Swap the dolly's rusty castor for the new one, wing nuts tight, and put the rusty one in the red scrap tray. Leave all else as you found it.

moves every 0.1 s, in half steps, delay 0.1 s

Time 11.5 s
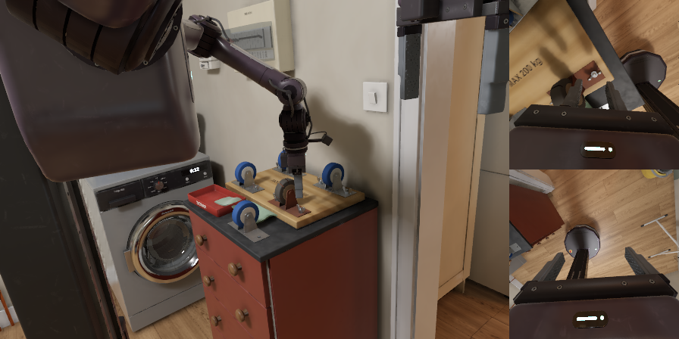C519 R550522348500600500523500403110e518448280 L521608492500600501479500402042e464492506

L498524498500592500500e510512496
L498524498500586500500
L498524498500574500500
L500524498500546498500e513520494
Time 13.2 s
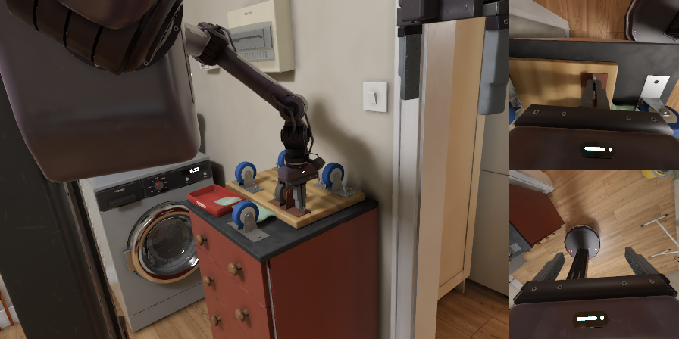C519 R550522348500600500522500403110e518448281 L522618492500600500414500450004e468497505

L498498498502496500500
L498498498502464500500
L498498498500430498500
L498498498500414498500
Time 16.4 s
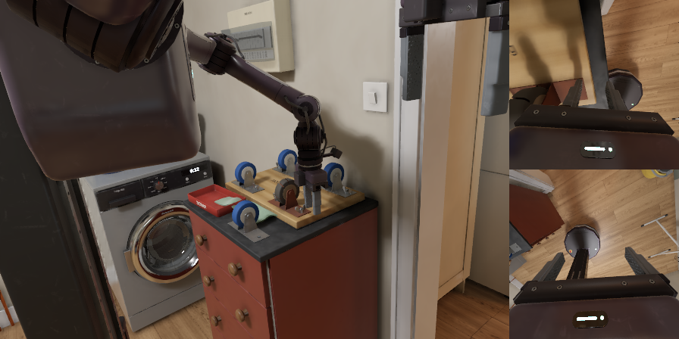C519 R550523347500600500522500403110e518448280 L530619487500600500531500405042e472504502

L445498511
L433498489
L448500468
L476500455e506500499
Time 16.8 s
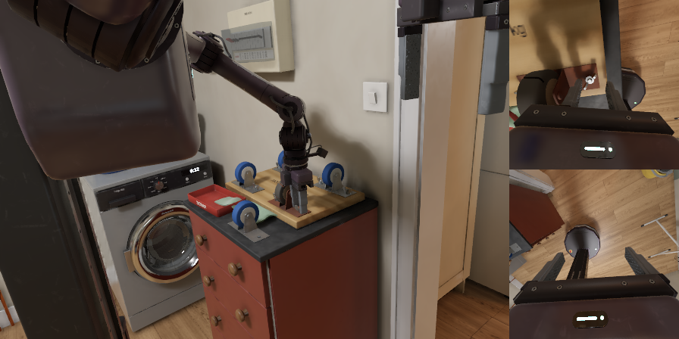C519 R550522348500600500522500403110e518448280 L519618488500600500531500405042e464502505

L507498456
L529498465
L550498485
L562498510
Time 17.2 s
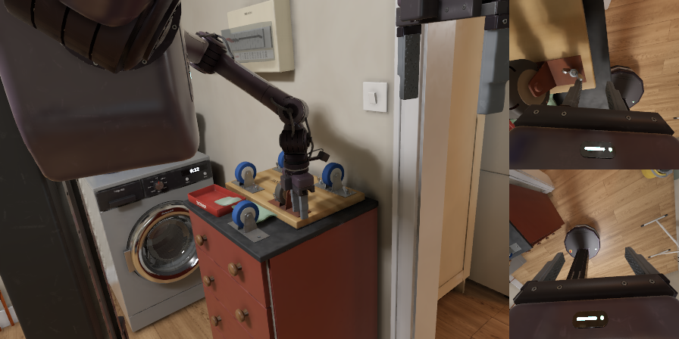C519 R550522348500600500523500403110e518448281 L521619481500600500531500405042e467503504

L547496529
L521496539
L491498540
L469498534
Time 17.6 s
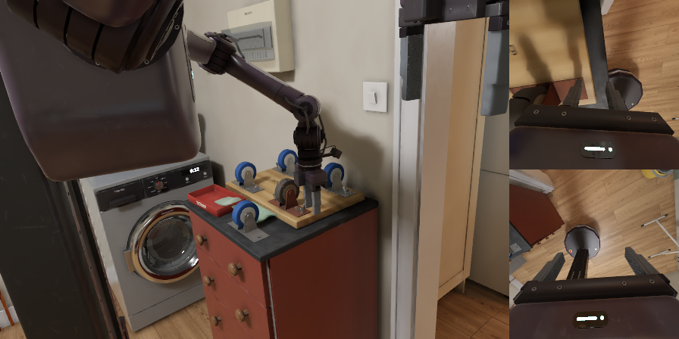C519 R550523347500600500522500403110e518448280 L529618487500600500531500405042e472504502

L445498513
L433500489
L448500468
L477500457
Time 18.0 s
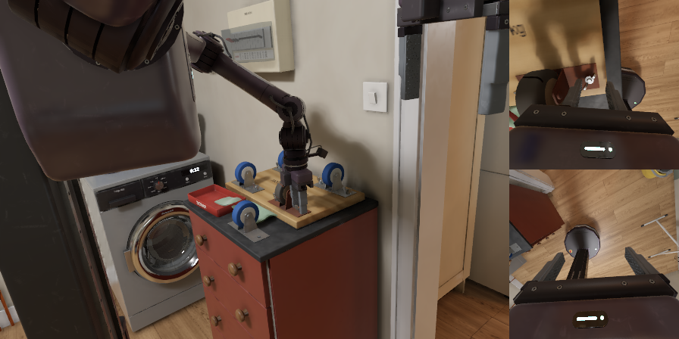C519 R550522348500600500523500403110e518448280 L519619488500600500531500405042e464502505

L507498456
L526498463
L552498485e550506483
L562498510
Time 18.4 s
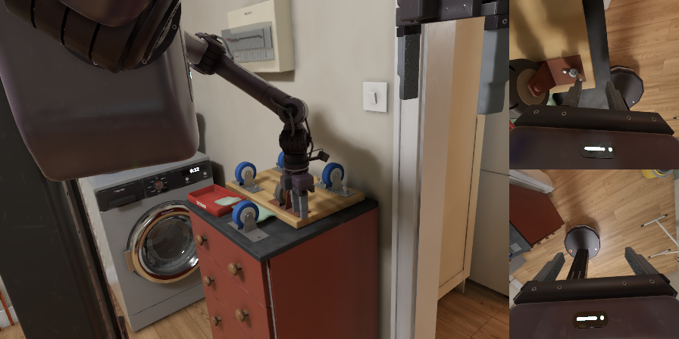C519 R549522348500600500523500403110e518448281 L521619481500600500531500405042e466503504

L547496529
L519498541
L489498542
L469498534
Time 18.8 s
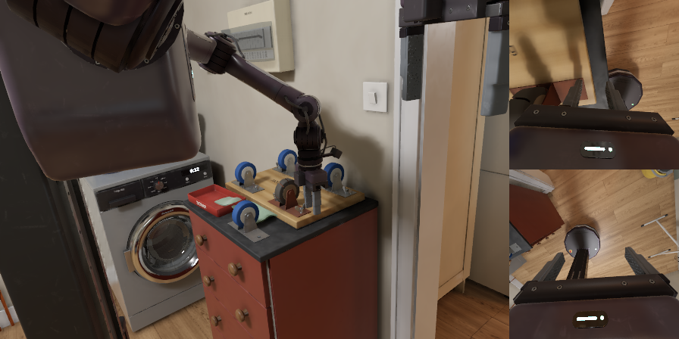C519 R550523347500600500522500403110e518448280 L530619487500600500531500405042e472504502

L447498511
L435500487
L448500468
L475498458
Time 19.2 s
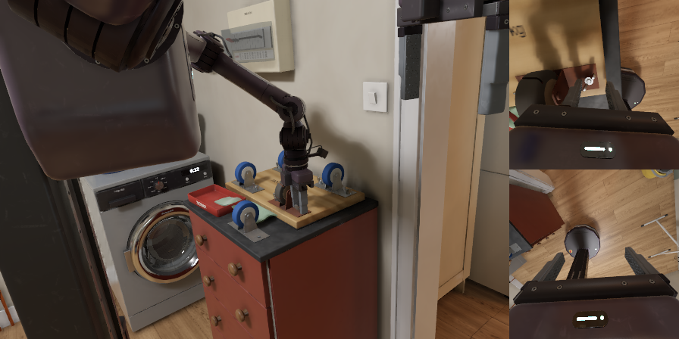C519 R550522348500600500522500403110e518448280 L519619488500600500531500405042e464502505

L505498457
L526500463
L550498483
L562498510
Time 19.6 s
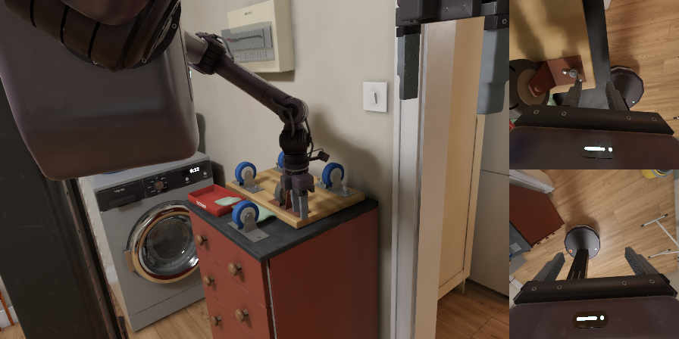C519 R549522348500600500523500403110e518448281 L521619481500600501531501405042e466503504

L547496529
L522494537
L505480528e499482504
L496464513
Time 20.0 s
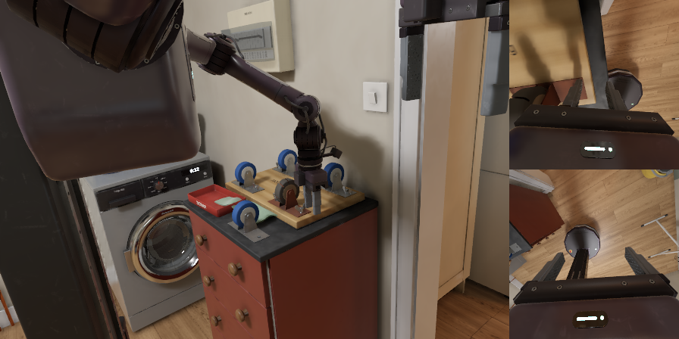C519 R550523347500600500522500403110e518448280 L530618486500600500531500405042e472504502

L481470509
L468486514500492500500
L462494517500452500500
L464500516500410500500
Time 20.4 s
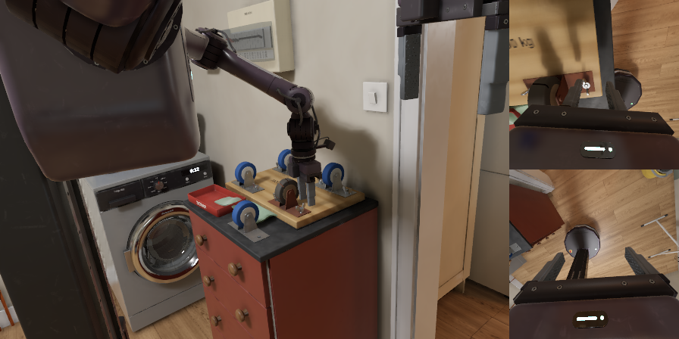C519 R549522348500600500522500403110e518448280 L525613490500600500539500408042e467500505

L477518510500392500500
L492532501500394500500
L499522496500434500500
L500506498
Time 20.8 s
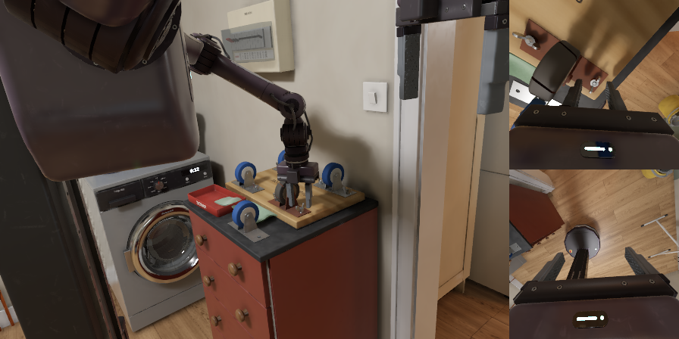C519 R549522348500600500522500403110e518448280 L521617492500600500591500459042e463503505

hold
L495498497500500500500
hold
hold
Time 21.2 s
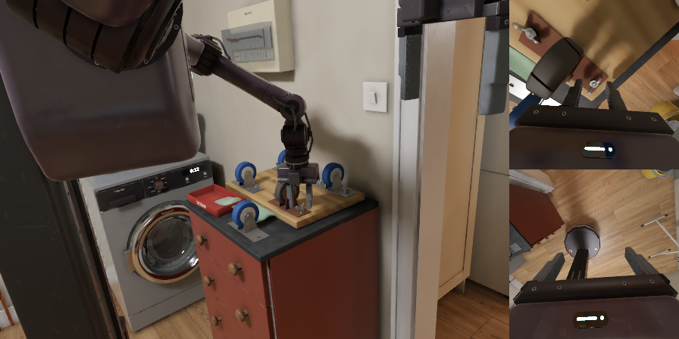C519 R550522348500600500522500403110e518448280 L522618491500600500593500463042e463504505

L500498498500500500460
L500498498500500500460
L500498498500500500460
hold
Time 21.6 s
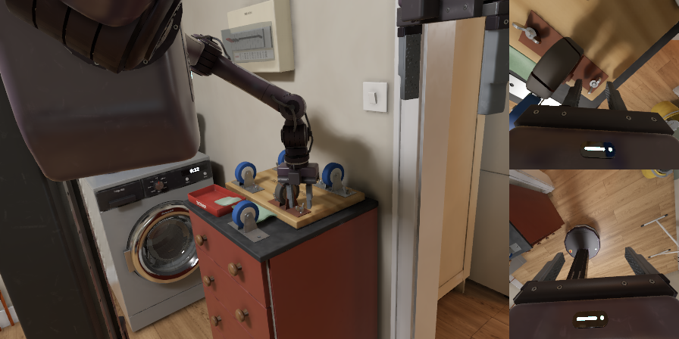C519 R550522348500600500522500403110e518448280 L522618491500600500593500463041e463504505

L498498498502500500466
hold
hold
hold
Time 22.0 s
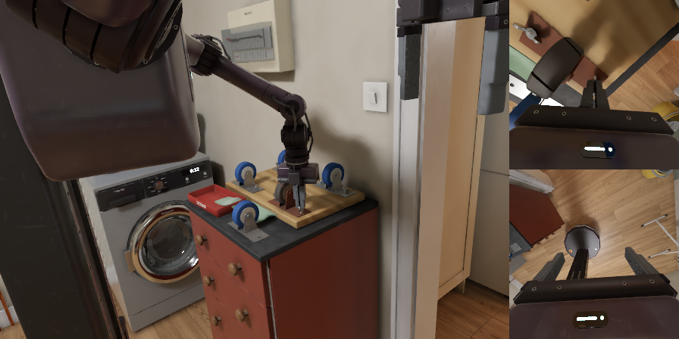C519 R550522348500600500523500403110e518448280 L522618492500600501593500463003e463504505

L498498498500494500500
L498498498500454500500
L498496498500410500500e502506498
L498496498500390500500
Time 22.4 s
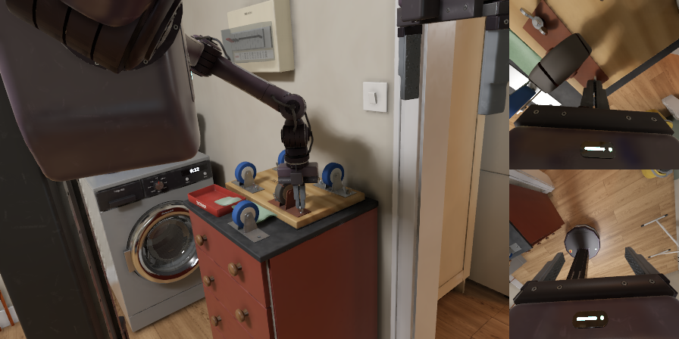C519 R550522348500600500522500403110e518448280 L522618492500600500599500487003e463504505

L498494498500388500500
L498492498500388498500
L498492498500396500500e500502500
L498492498500436500500
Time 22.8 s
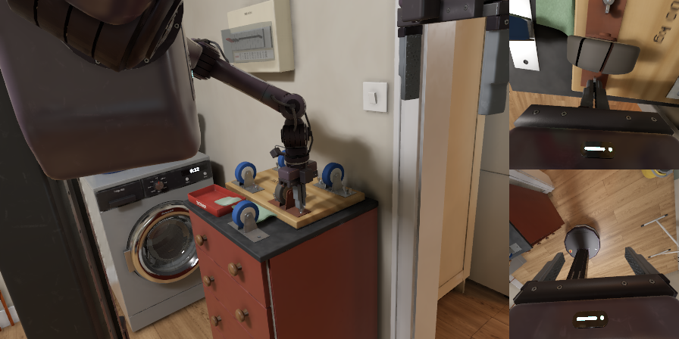C519 R550522348500600500522500403110e518448280 L522617492500600500575500566003e461506505

L500496498500478500500
hold
hold
hold
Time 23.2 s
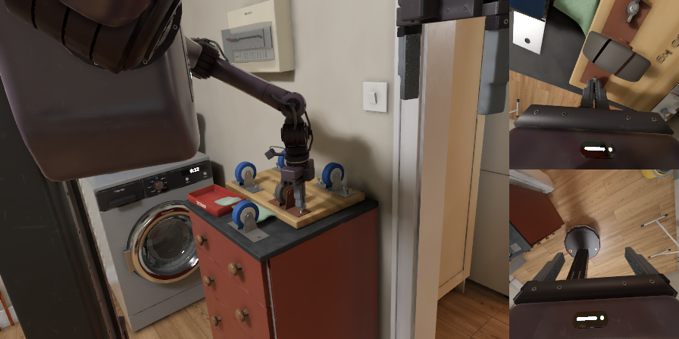C519 R550522348500600500522500403110e518448280 L522617492500600500561500579003e461506505

hold
L498484498500502500500
L500470500500504500500
L519470515500514500500
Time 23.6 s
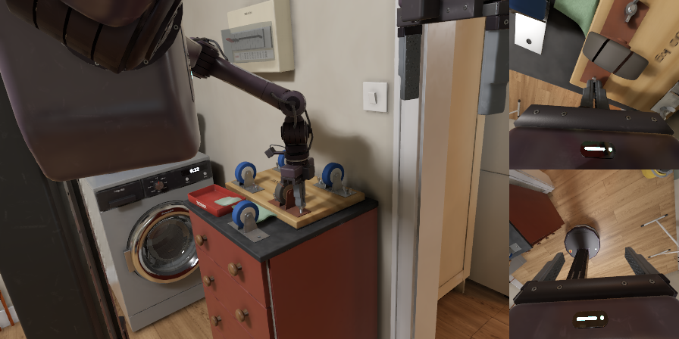C519 R550522348500600500523500403110e518448280 L522615492500600500562500579003e461505505

L542480531500526500500
L559492547500532500500
L564502552502532500500
L542522535502528500500
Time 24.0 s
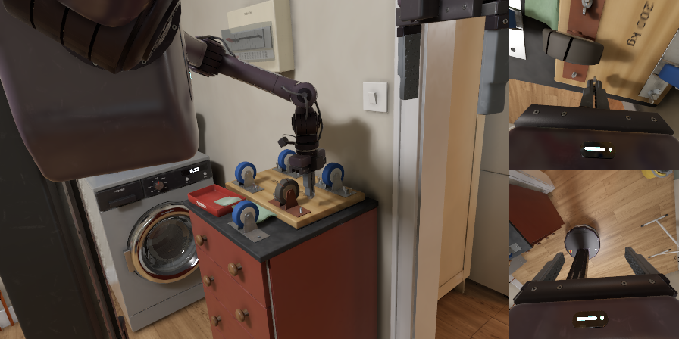C519 R550522348500600500522500403110e518448281 L532612500500600500576500565003e466505504

L517538515502524500500
L500536502502514498500
L496522499
L498508498
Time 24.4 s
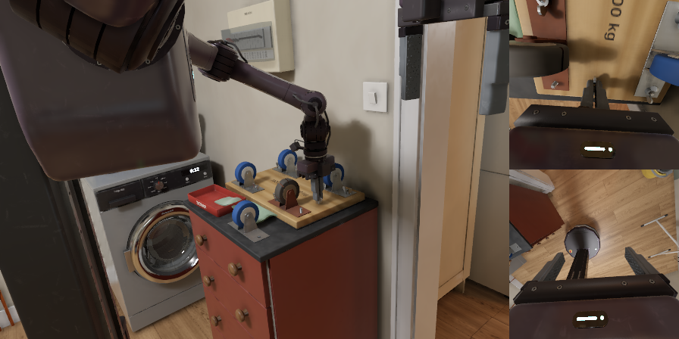C519 R550522348500600500522500403110e518448280 L536619504500600500585500553003e473509501

L500502498500500500500
L500498498
hold
L498498498500500500539
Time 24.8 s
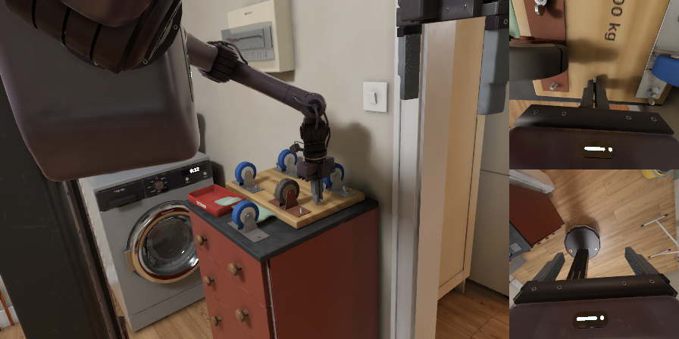C519 R550522348500600500522500403110e518448280 L536620504500600500585500553003e474509500

hold
hold
hold
hold
hold
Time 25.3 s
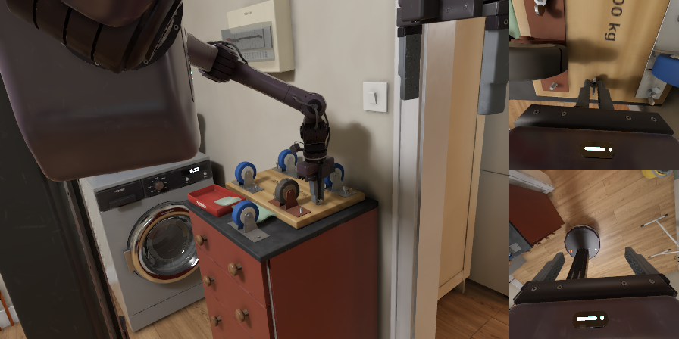C519 R550522348500600500522500403110e518448280 L536620504500600500585500553020e474509500

hold
hold
L498496498
L498480498
L500458498
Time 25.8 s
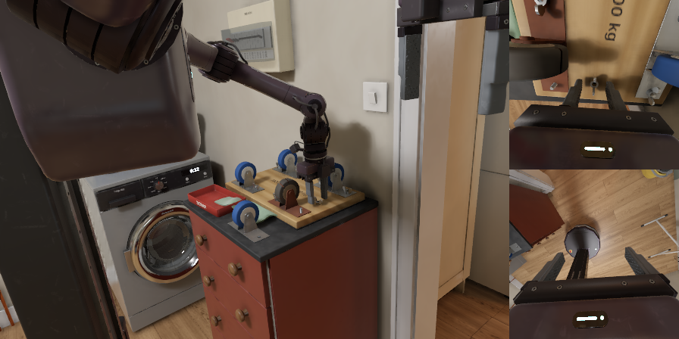C519 R550522348500600500522500403110e518448280 L536620504500600500585500553042e473509500

L497432496
L492412499
L471414509
L445428521
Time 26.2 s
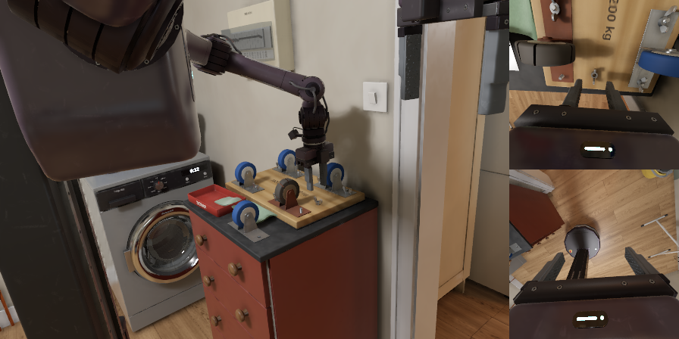C519 R550522348500600500522500403110e518448280 L536606504500600501585499553042e469503504

L422456533
L409484540
L409498540
L415500537
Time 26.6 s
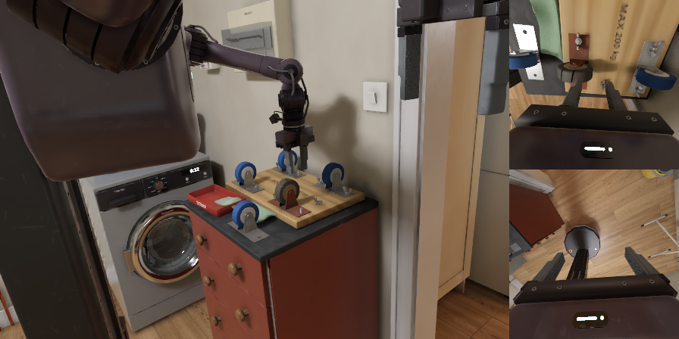C519 R549522348500600500523500403110e518448280 L520596511500600501585499553042e452497508

L436498527
L456498516
L479498506
hold
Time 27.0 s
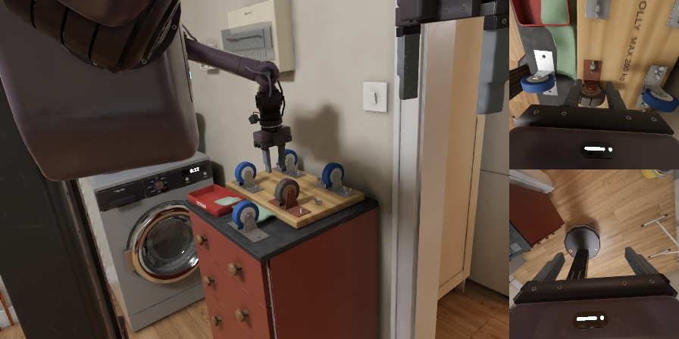C519 R549522348500600500522500403110e518448281 L506596518500600500585500553042e440493508

hold
hold
L497514496500498500500
L497532496
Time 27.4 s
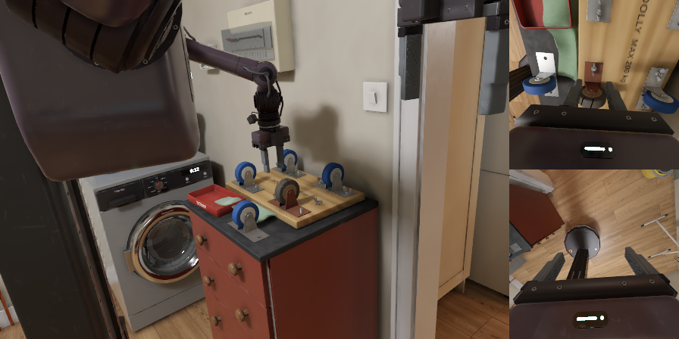C519 R550523348500600500522500403110e518448281 L505596518500600500585500553042e440493508

L497552496500498500500
L500566498500496500500
L500568498500496500500e534518498
L498558498500496500500
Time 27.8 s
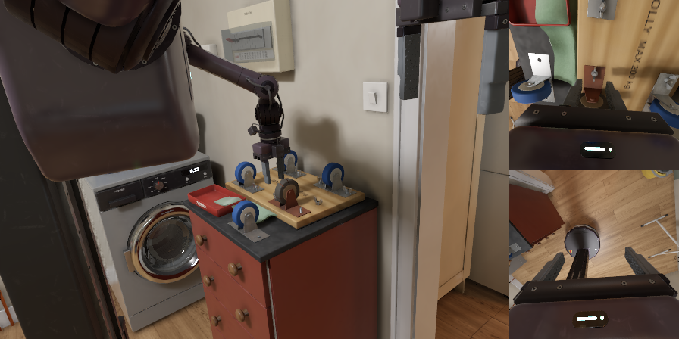C519 R549522348500600500523500403110e518448281 L505607518500600500583500555042e444496508

L500540498
L495526495
L497510496
hold
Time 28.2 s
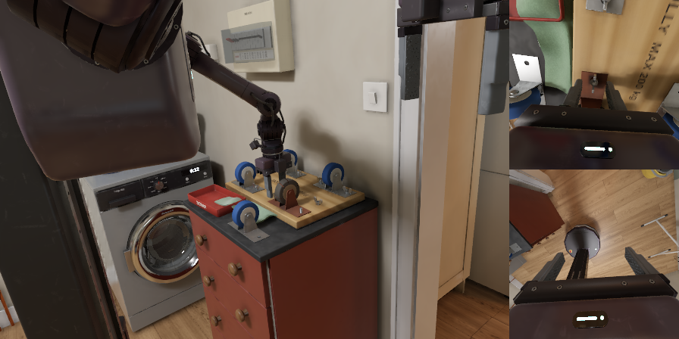C519 R550522348500600500523500403110e518448280 L505618518500600500583501556042e449499508

hold
hold
hold
hold
L500498498
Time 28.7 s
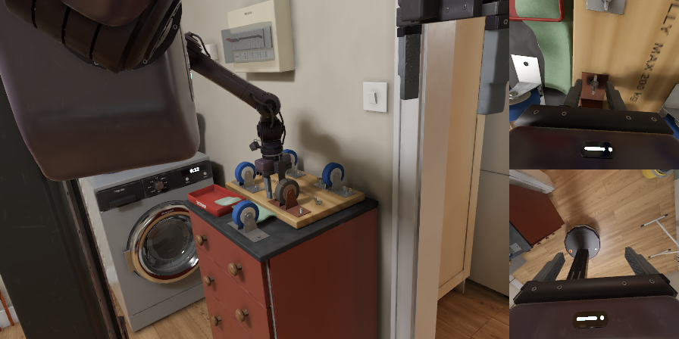C519 R550522348500600500522500403110e518448280 L505618518500600500583500556042e449500508

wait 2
L500498498502500500460
L500498498502500500460
L499498496500500500460
hold
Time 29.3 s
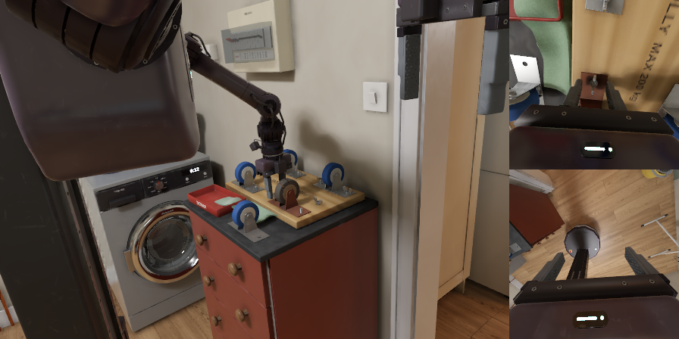C519 R550522348500600500523500403110e518448280 L505618518500600500583500557042e449500508

L498496498500500500462
hold
hold
L500498498
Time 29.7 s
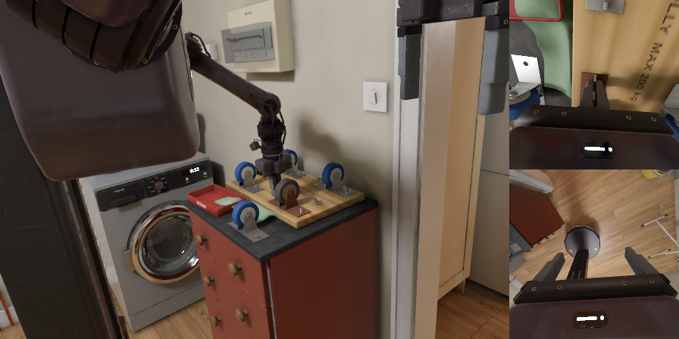C519 R550522348500600500522500403110e518448280 L505618518500600500583500556004e449500508

L500498498500492498500
L500498498500454498500
L500498498500412500500
L500498498500394500500
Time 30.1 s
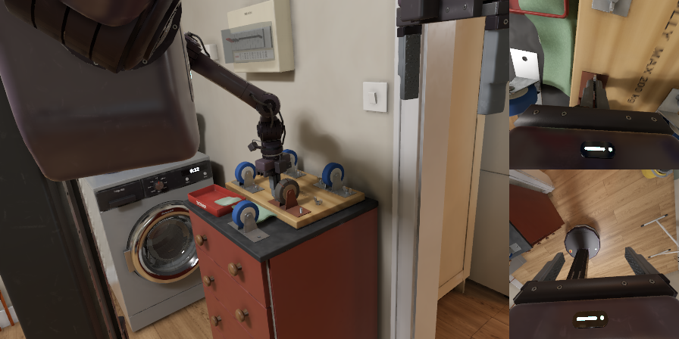C519 R550522348500600500522500403110e518448281 L505618518500600500573500568003e449500508

L500498498500392500500
L500498498500392500500
L500498498500400500500
L500498498500438500500
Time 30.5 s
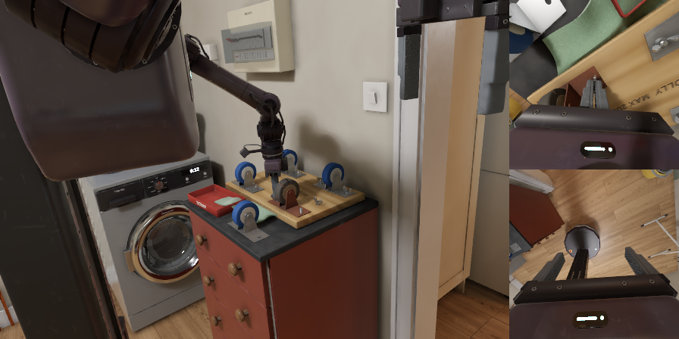C519 R550522348500600500523500403110e518448281 L505618518500600500500500600003e448501507

hold
hold
hold
L500498498500500500539
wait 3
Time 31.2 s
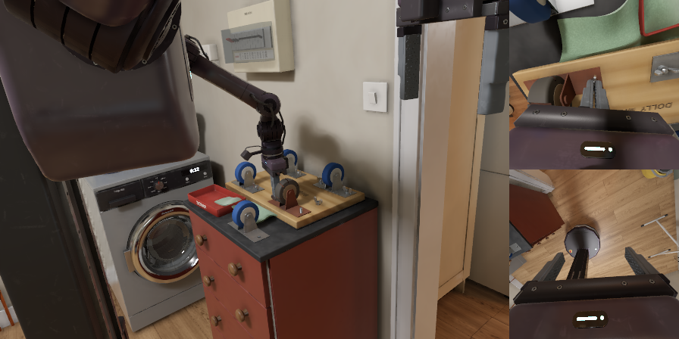C519 R550522348500600500522500403110e518448281 L505618518500600500473500596003e448502507

hold
L500498498
L510500509
L522502521
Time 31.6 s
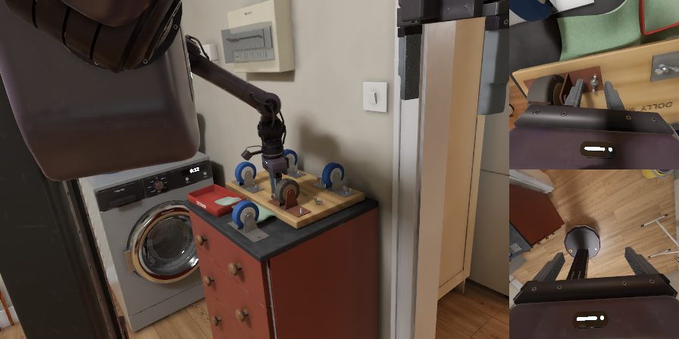C519 R550522348500600500522500403110e518448281 L506618518500600500473500596042e448502507

L519500531
L508498537
L490498538e510496498
L471498531
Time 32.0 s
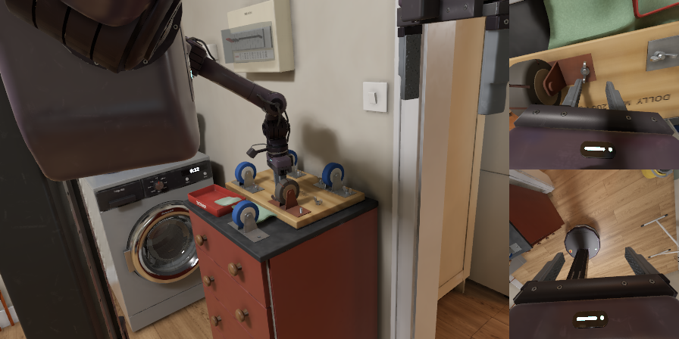C519 R550522348500600500522500403110e518448280 L510618525500600499473500596043e453504507

L447498511
L433498487
L448498466
L472498456
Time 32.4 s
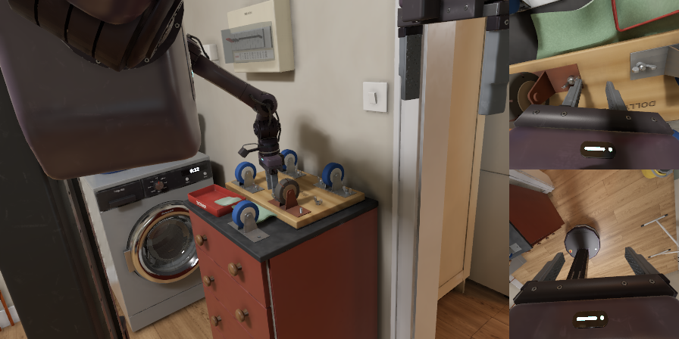C519 R550523348500600500522500403110e518448280 L501618528500600500473500596042e447500508

L505498455500500500500
L526498461
L550498481
L564498507
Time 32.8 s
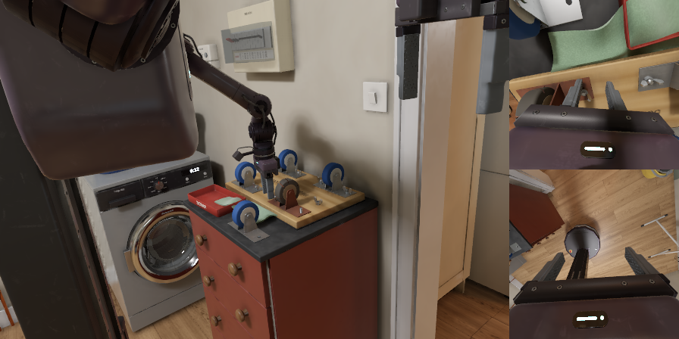C519 R549522348500600500522500403110e518448280 L500618520500600500472500596042e445500508

L549498528
L521498539
L493496540
L471496531
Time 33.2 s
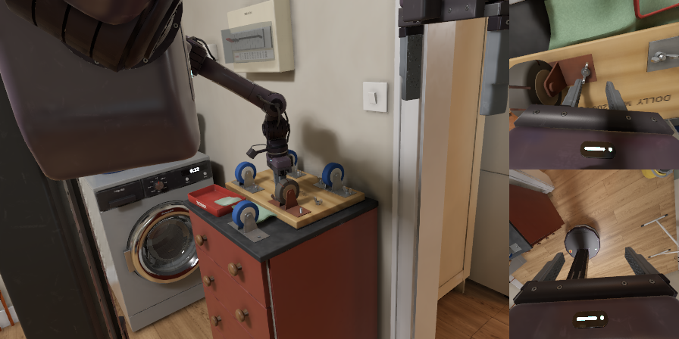C519 R550523348500600500522500403110e518448281 L510619525500600500473500596043e453504507

L445498511
L433498489
L448498468
L474498456
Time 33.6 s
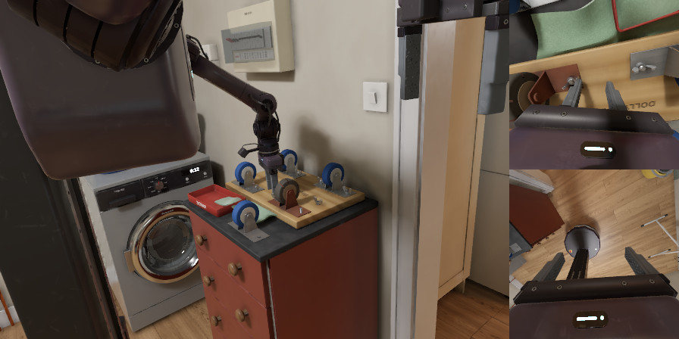C519 R550522348500600500522500403110e518448280 L501618528501600500472500596042e446501507

L505498455
L526498461
L550498481
L564498505
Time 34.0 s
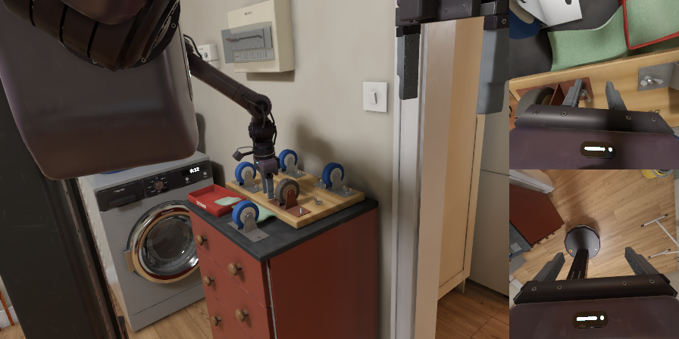C519 R549522348500600500522500403110e518448280 L500618520500600501472499596042e444500508

L551498526e548516494
L521498539
L491496540
L471496531
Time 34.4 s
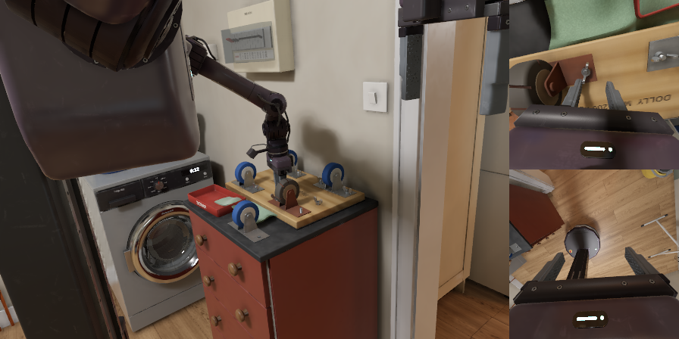C519 R550523348500600500522500403110e518448281 L510619525500600500473500596043e453503507

L447498513
L433498489
L448498468
L474498456
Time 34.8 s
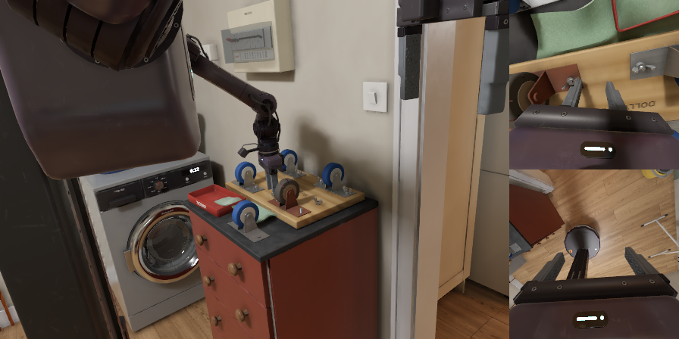C519 R550522348500600500522500403110e518448280 L501618528501600500472500596042e446500508

L506498454
L526498461
L550498481
L564498505
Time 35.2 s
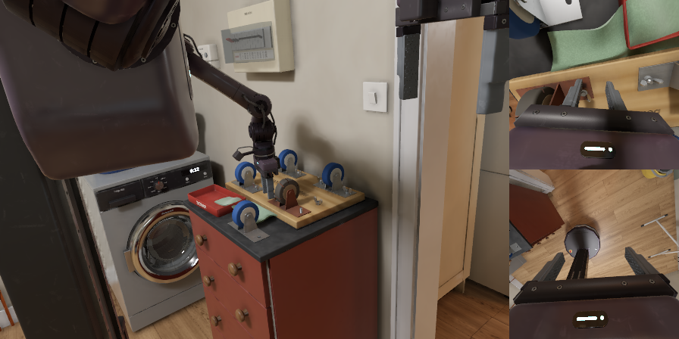C519 R549522348500600500522500403110e518448280 L500618520500600501472500596042e445500508

L551498528
L521498539
L491498540
L471498531
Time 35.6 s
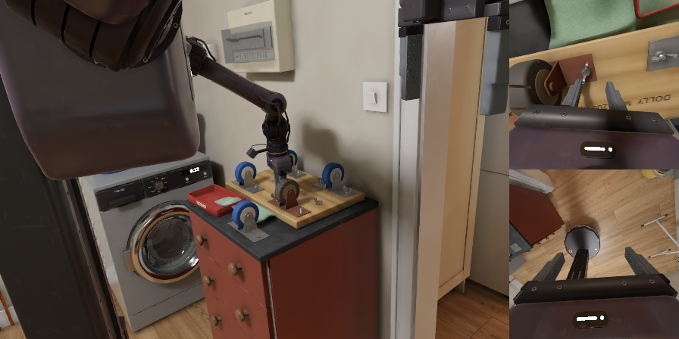C519 R550523348500600500522500403110e518448281 L510619525500600500473500596043e453504507

L445498511
L433498487
L448498468
L473494458
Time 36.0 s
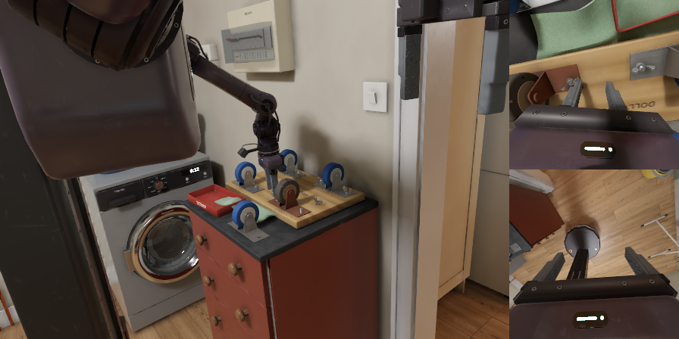C519 R550522348500600500522500403110e518448280 L501618528501600500472500596042e446501507

L493478469
L501466484
L516472487
L528486483500508500500
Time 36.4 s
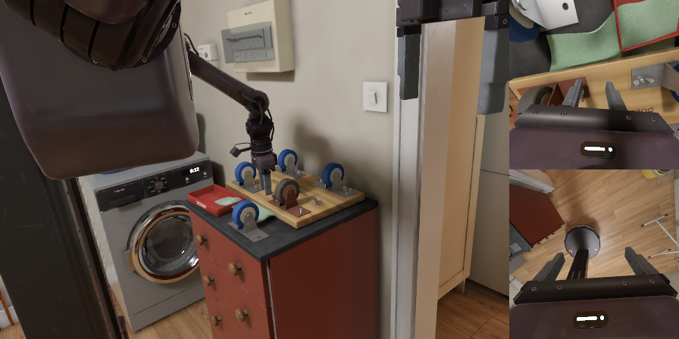C519 R550522348500600500522500403110e518448280 L497615522500600500473500596042e441497508

L533494478500546500500
L533498478500586500500
L518516487500604500500e530510499
L505532493500606500500e532510499
